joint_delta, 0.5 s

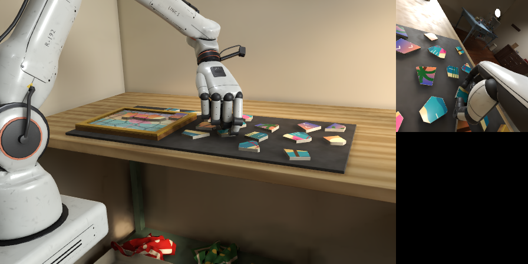R joints 16 26 92 -62 104 101, 518 -262 11, 0 0 -100, -78 -63 0, 17, tips 24 39 155, 24 93 156, 9 62 96, -14 58 86, -30 57 78. Torso joints 358. Camera -385 -569 309, 88 38 -29, 39 -92 -3

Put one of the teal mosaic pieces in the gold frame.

R498484495487519472485t501509497i501492497m501501494r499501495l499502495
